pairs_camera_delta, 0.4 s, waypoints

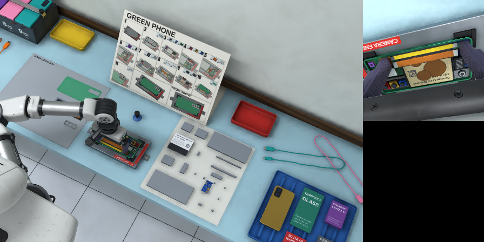R -249 81 1791, -4 51 86, -89 -41 21, 104. Base. Camera 1627, 4 -50 -86

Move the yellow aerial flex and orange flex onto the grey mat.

position x=+0 y=+1 z=+2 rotation rx=-0.1 ry=-0.3 rz=+0.2 grip=-6 | base forward=+0 left=+0 turn_left=+0.0
